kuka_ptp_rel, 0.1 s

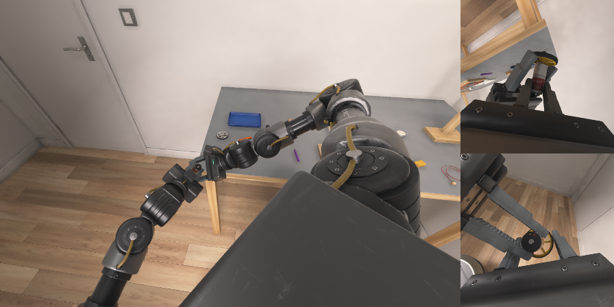R joints 58 72 -101 121 4 -19 -140, 498 -293 114, 67 51 -54, 73 -55 40, 59. L joints 33 -11 -61 85 -18 -38 -2, 474 -292 150, 40 -84 -38, 84 16 52, 23. Torso joints 778. Camera 105 -59 674, 46 -51 -73, -74 -68 0

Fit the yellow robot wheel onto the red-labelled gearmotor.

R: GRIP(49.0)
L: PTP_REL {A1 0.03, A2 -0.03, A3 0.04, A4 0.23, A5 -0.11, A6 -0.26, A7 0.12}
L: GRIP(0.2)
